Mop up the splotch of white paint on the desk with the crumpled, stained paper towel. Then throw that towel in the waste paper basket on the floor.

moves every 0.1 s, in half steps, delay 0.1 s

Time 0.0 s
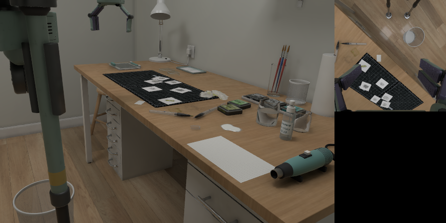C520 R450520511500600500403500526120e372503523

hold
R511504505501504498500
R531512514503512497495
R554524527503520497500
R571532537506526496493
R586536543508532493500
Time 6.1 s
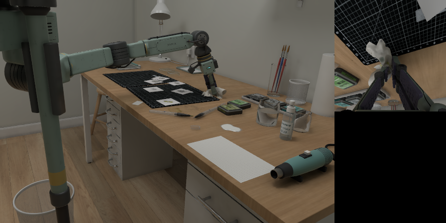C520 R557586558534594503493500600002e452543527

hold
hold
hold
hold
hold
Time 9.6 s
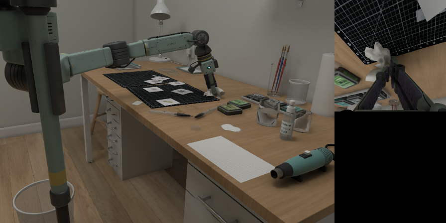C520 R557582556534594503493500600002e451542527

R500432436
R501440415503500503500
R503454402507500508500e501462492
R503476392511502509500
R501490391513502510500
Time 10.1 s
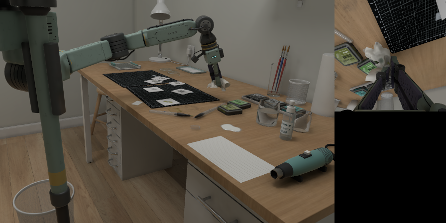C520 R557569531530595509493493600002e450534526

R500500388513500510500
R502500389513500510500e529474474
R503500387511502509500
R503500387513502510500
R502502389513500510500
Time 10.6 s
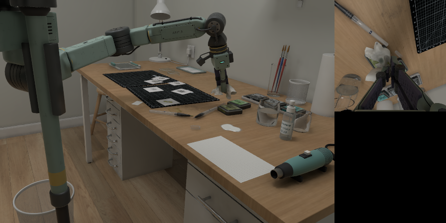C520 R557569505523595519495482598002e458529519

R501504391513500510500e548482452
R501512395509500509500e546486453
R502520404508502506500e542494455
R501528415e536506464
R502534424501500503500e529512469
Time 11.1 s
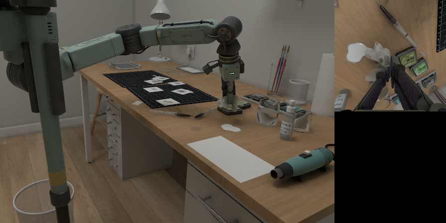C520 R557573479518595527496473596002e469527508

R500532441
R500526456
R500516476
hold
hold
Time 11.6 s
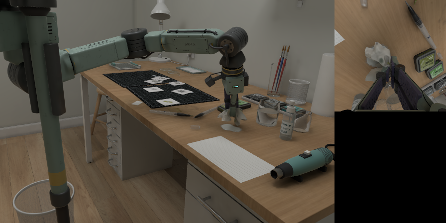C520 R557579470517595527496473596002e473529504

hold
hold
R500512500503500499500
R500522500
R500530500504500500500
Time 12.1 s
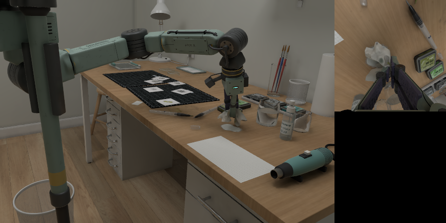C520 R557581470517594528496472596002e473530504

R500528500
R499528497
R500526500503500499500
R500518500
hold
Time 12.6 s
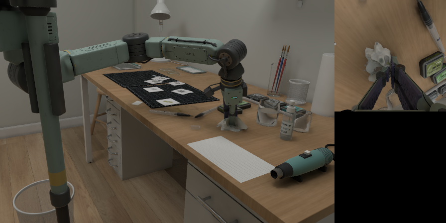C520 R557587470517594531496470595002e474533504

hold
hold
hold
hold
hold
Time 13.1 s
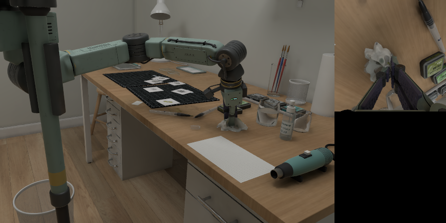C520 R557587470517594531496470595002e474533504

hold
R505500504502498501500
R507500510504498502500
R503500512504500500500e502490496
R494500513504500500500
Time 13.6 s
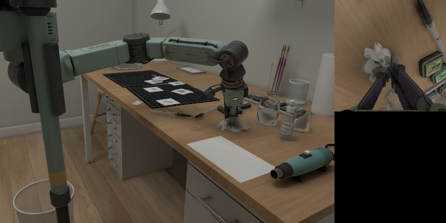C520 R558587471517593532496468595002e474533504

R489500510506498501500
R485500504506498501500
R486500496506500501500
R488500492506500501500
R493500486
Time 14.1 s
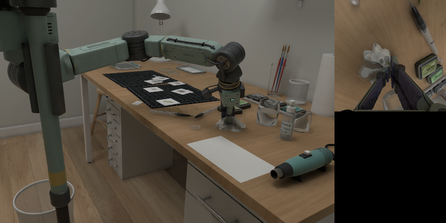C520 R555587472516591537495463593002e474531504

R496500485504498502500
R502500486504498502500
R507500485504500500500
R508500486504500500500
R509500489504500502500
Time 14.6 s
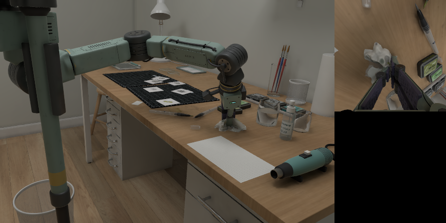C520 R555587468516590541494460591002e476531500

R513500491504500502500
R514500493504500500500
R515500496504498500500
R514500498504498500500
R514500502504500500500
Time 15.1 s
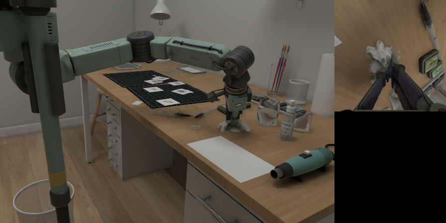C520 R559587466515589544494456590002e479531496

R513500506504500500500
R510500511504500500500
R507500514504500500500
R504500515504500500500
R502500516504498502500e497494501
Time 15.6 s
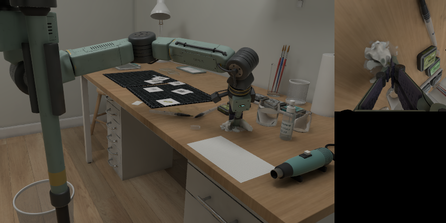C520 R561587469515587547494453588002e480531494

R495500515504498502500e493490506
R493500515
R490500513503500499500
R490500513504500500500
R487500509
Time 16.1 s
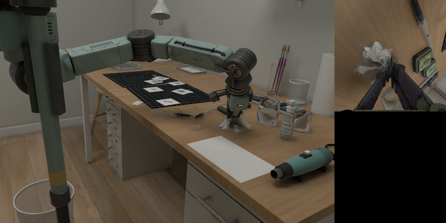C520 R559587473514585550493450586002e479530496

R486500507504500502500
R486500507
R485500504504498502500
R485500500
R485500495504500500500
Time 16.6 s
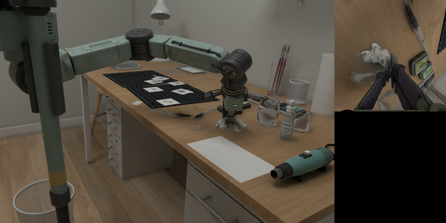C520 R556587474513584552493448585002e477529498

R487500494
R489500491504500502500
R491500487504498502500
R494500484
R498500486503500499500
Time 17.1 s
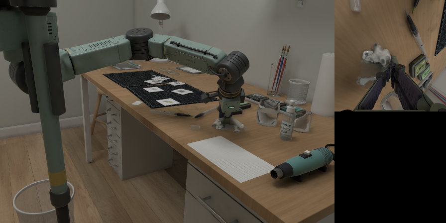C520 R553587471513583555493445583002e478529497

R500500485504500502500
R504500486504500502500
R507500485
R508500486503500499500
R510500487
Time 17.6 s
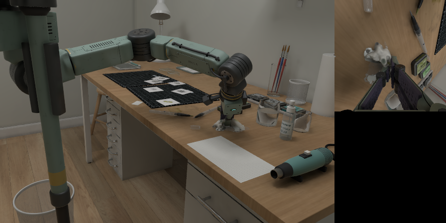C520 R554587467512581557493443582002e480529493

R509500489502500501500e512496479
R509498489502500501500
R508484493
R504466495
R500442500
